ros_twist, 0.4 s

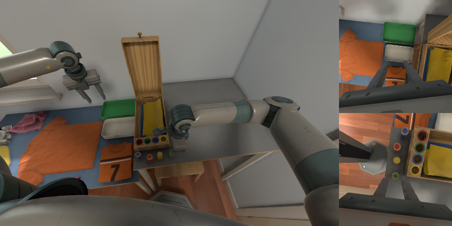R 371 43 78, -3 10 -99, 95 31 0, 42. L 526 472 195, 15 10 -98, 54 -84 0, 59. Base. Head 10 52. Camera 129 16 676, 60 10 -79, 17 -98 0

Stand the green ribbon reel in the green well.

right_twist: {linear: {x: -0.001, y: -0.001, z: -0.014}, angular: {x: 0.00, y: 0.00, z: 0.00}}
right_gripper: {position: 0.042}
left_twist: {linear: {x: 0.000, y: 0.000, z: 0.000}, angular: {x: 0.00, y: 0.00, z: 0.00}}
left_gripper: {position: 0.059}
cmd_vel: {linear: {x: 0.000, y: 0.000}, angular: {z: 0.000}}
head: {pan: 0.00, tilt: 0.00}
